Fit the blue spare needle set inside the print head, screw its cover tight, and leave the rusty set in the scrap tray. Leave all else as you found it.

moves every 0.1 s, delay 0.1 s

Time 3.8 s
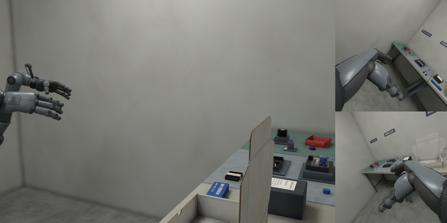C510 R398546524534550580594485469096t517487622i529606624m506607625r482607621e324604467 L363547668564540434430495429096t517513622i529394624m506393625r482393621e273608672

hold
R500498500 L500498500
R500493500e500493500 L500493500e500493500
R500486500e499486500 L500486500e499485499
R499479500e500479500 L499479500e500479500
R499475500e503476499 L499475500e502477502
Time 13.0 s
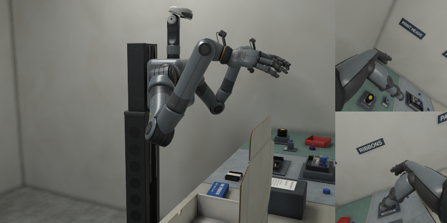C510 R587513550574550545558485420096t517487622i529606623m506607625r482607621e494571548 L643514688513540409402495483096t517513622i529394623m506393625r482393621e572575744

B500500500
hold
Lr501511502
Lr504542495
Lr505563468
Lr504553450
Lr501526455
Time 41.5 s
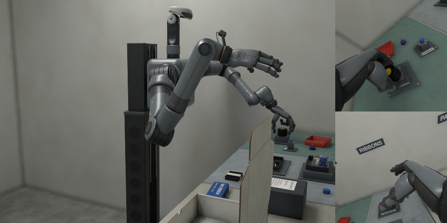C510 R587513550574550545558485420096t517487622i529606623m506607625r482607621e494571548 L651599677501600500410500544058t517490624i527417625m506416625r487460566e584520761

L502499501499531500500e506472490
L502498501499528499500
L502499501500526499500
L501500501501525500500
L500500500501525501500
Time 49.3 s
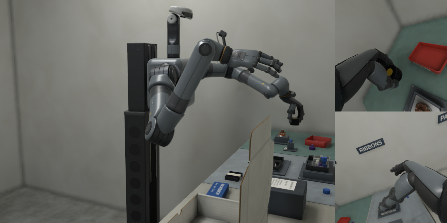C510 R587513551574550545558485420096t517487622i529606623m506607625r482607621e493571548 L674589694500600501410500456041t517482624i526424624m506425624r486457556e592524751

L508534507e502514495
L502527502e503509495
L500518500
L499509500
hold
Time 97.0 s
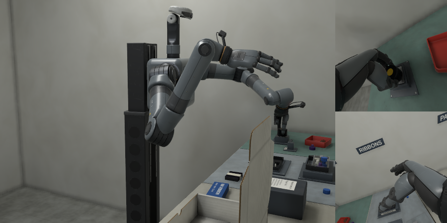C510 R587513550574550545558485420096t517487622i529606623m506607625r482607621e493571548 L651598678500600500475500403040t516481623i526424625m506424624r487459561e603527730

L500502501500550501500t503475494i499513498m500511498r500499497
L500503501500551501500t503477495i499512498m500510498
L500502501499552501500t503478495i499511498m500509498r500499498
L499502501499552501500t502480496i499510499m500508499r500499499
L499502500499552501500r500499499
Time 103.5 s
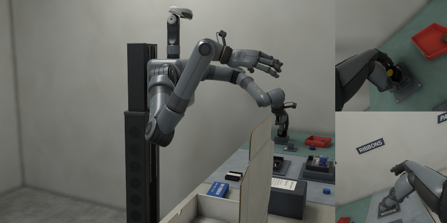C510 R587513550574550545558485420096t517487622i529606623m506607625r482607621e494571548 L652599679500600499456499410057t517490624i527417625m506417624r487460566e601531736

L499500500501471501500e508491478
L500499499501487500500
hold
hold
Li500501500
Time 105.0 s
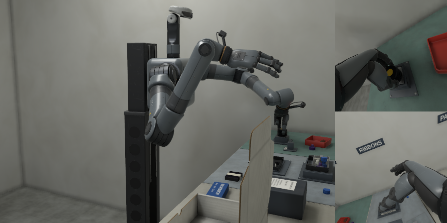C510 R587513550574550545558485420096t517487622i529606623m506607625r482607621e493571549 L652598678500600500477500403041t517482623i526424624m506425624r487460563e603529729

L500503501500549501500r500500497
L500502501499551501500t502471493r500500497
L499502501499551501500
L499502501500551500500
L499503501500551500500r500499498
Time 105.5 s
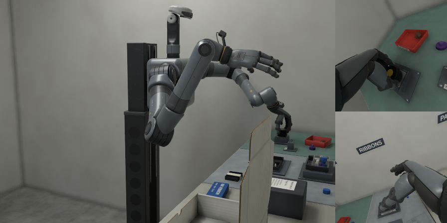C510 R587513550574550545558485420096t517487622i529606623m506607625r482607621e493571549 L652598678500600501409500459041t517483624i526425624m506426624r487460559e596524747

L499503501500551501500
L499503502499551501500
L499503502499551501500r500498499
L499503502500551502500
L500502501498547503500
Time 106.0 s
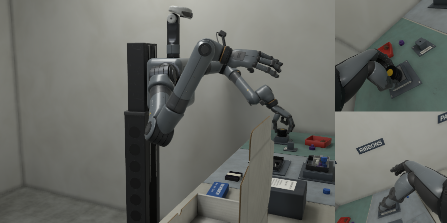C510 R587513550574550545558485420096t517487622i529606623m506607625r482607621e493571549 L652599678500600501414500551041t517482624i526425624m506425624r487458557e585517760

L508497501497536503500
L509500504497530508500
L496504500496535513500
L492506499497554506500
L496504500497569492500
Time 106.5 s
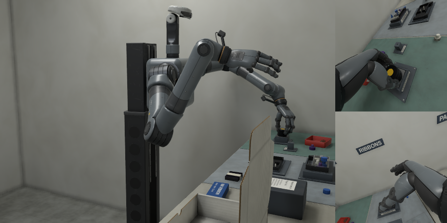C510 R586513550574550545558485420096t517487622i529606623m506607625r482607621e493571549 L652598678490599500468497595041t517482624i526424624m506425624r486457556e589513755

L498503501496561489500
L499502501498534495500
L500502500500512500500
hold
hold
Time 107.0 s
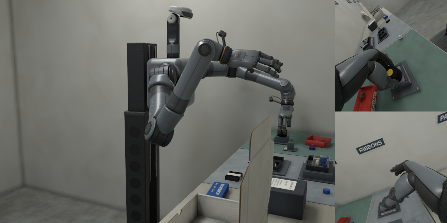C510 R587513550574550545558485420096t517487622i529606623m506607625r482607621e493571549 L651599678501600499537501593041t517482624i526425624m506425624r486457556e595522748

hold
L500502501500507500500
L500502501500518500500
L500502500501524500500
L501503500501526500500
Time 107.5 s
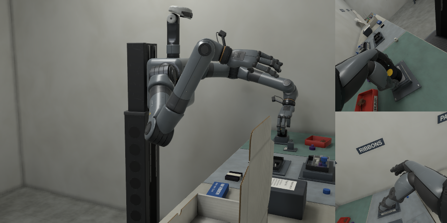C510 R587513550574550545558485420096t517487622i529606623m506607625r482607621e493571549 L652599678501600498552501585041t517482624i526424624m506425624r486457556e597524745

L500502500501527500500
L500502501501527500500
L500502501501523501500
L500502501501516501500
L500500501500494500500
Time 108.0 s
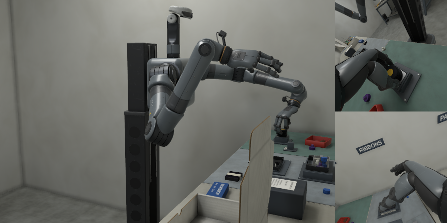C510 R587513550574550545558486420096t517487622i529606623m506607625r482607621e493571549 L652599678501600498584500554041t519482624i526424624m506426624r486457556e602528734

L500500501500489499500t499472492
hold
hold
hold
L501500500500503500500
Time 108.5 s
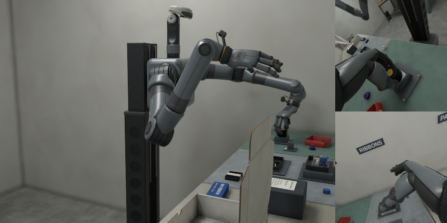C510 R587513550574550545558485420096t517487622i529606623m506607625r482607621e493571549 L652599678501600498579500561041t516482623i526425624m506425624r486457556e601528735

L500501500500509500500
L500501500500514500500
L500502500501517499500
L500502500501516499500
L500502501500511500500
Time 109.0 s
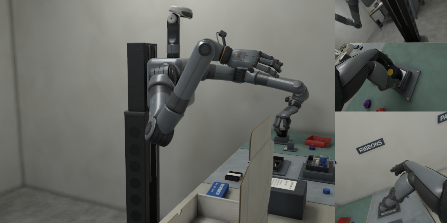C510 R587513550574550545558485420096t517487622i529606623m506607625r482607621e493571549 L652599677502600498590499543040t521482624i526424624m506426624r486457556e603529731

L500502502500508500500t495473493
L499502502501507500500
L500500501500498500500
Lt493473493i499516497m500511497
hold
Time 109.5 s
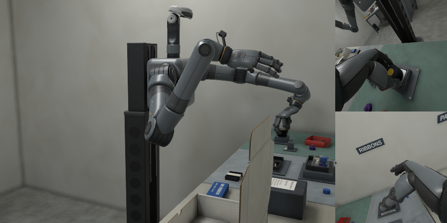C510 R587513550574550545558486420096t517487622i529606623m506607625r482607621e493571549 L652599677501600498592500540040t521482624i526424624m506426624r486457556e604530729

hold
hold
L500500501500501500500t496485497i500509499m500507498
L500500501500500500500t500499500i500501500m500501500
Lt500501500i500499500m500499500
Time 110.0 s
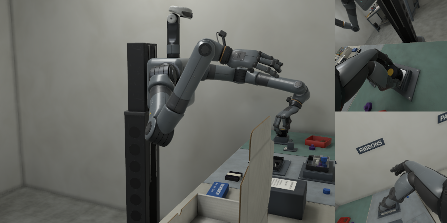C510 R587513550574550545558485420096t517487622i529606623m506607625r482607621e493571549 L652599677501600497591500540041t520482624i526424625m506426624r486457556e603530729

L500500501500500500500t500501500i500499500m500499500
L500496500t500502500i500498500m500498500
L500489500501499500500t500502500i500498500m500498500
L500478500501497500500t499508500i501492500m500492500r500501503
L499469499501496499500t498512500i501488500m500485500r500502506
L497464495501494495500t497516500i501485500m500483500r500502507e495479517
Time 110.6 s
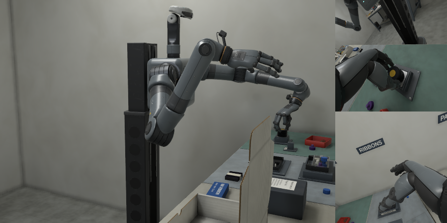C510 R587513550574550545558485420096t517487622i529606623m506607625r482607621e493571549 L652594678501600498590500543049t520486624i527419625m506421625r486457557e603528731

L495464492501491490500t497516500i501486501m500484500r500501506e490477524
L493471491500490488500i501492500r500501505e488479526
L492478490499491487500i500496500
L493484489500491486500i500500499r500500502
L493487489500491485500i501495498
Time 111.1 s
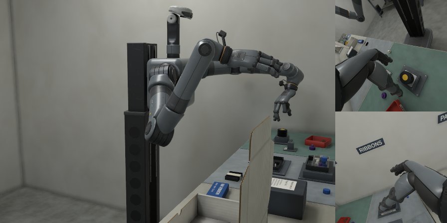C510 R587513550574550545558485420096t517487622i529606623m506607625r482607621e493571549 L650577674519598501581484556088t517506624i528403626m506401625r487460566e598517743

L493488490499492485500
L493489490499493486500
L492490489499492486500
L492491489499492486500
L494492490500494487500
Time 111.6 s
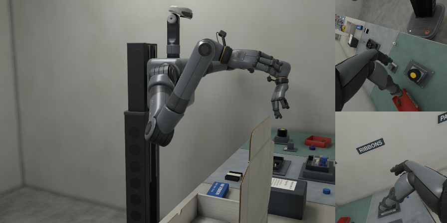C510 R587513550574550545558485420096t517487622i529606623m506607625r482607621e493571549 L647570668545589506563464568089t517507624i528402626m506400625r487460567e592511751

L495493492500495489500
L496495494499496492500
L497497496499497494500
L498498498500498497500
hold
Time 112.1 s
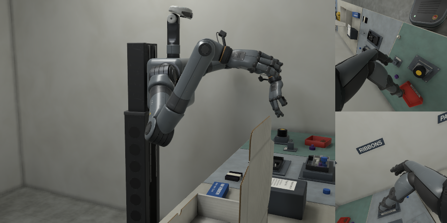C510 R587513550574550545558485420096t517487622i529606623m506607625r482607621e493571549 L645567664560579510549454574089t517506624i528402626m506400625r487460567e589510754

L500500500
hold
hold
hold
hold
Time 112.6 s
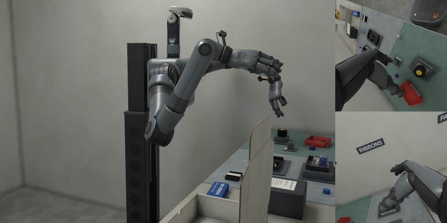C510 R587513550574550545558485420096t517487622i529606623m506607625r482607621e493571549 L645566664561579511548453574089t517506624i528402626m506400625r487460567e589510754

hold
hold
hold
hold
hold
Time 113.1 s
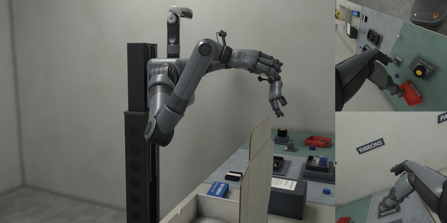C510 R587513550574550545558485420096t517487622i529606623m506607625r482607621e493571549 L645566664561579511548453574089t517506624i528402626m506400625r487460567e589510754

done
